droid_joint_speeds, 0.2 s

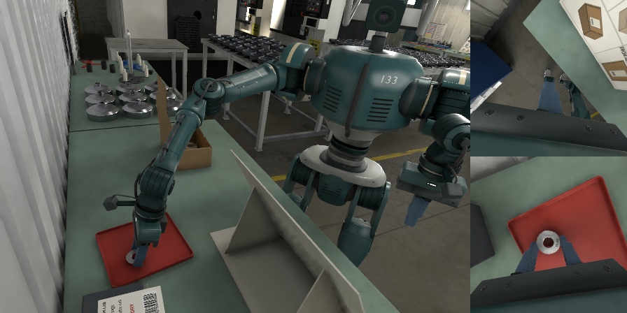R joints 81 29 -110 46 87 -59 63, 641 -335 873, 21 -16 -96, -63 -77 -1, 43. L joints 102 58 -99 129 95 -86 71, 350 202 1050, 1 -1 -100, 0 -100 1, 0. Torso joints 463. Base. Camera 992 82 1454, -78 -39 -49, -50 86 9

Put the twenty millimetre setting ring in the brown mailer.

[0.15, 0.10, 0.02, 0.21, -0.04, -0.13, 0.07, 0.68, 0.00, 0.01, 0.00, 0.01, 0.00, 0.00, 0.00, 1.00, 0.000, 0.000, 0.000, 0.00]
